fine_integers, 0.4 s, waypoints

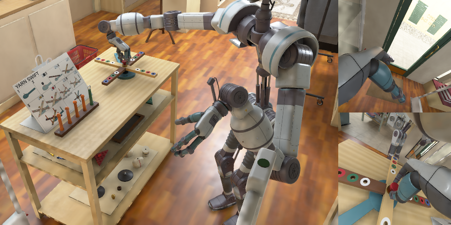R 483 -769 104, -2 4 -100, -49 87 4, 14, tips 21 33 152, 23 82 154, 9 54 89. L 620 341 382, 70 -44 -57, -48 -87 10, 119, tips 21 14 152, 30 -130 154, 6 -130 154. Base. Camera 1029 1157 1182, -33 -72 -61, -91 41 1
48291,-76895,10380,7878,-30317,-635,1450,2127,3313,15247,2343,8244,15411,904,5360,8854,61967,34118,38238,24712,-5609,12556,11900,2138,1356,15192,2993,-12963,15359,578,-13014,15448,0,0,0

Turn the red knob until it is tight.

48252,-76884,10347,-460,-31433,-612,9,2352,5540,14647,2697,5955,14712,905,5390,8304,61929,34080,38257,24715,-5609,12558,11900,2134,1349,15194,2993,-12955,15361,578,-13006,15449,4,-10,2
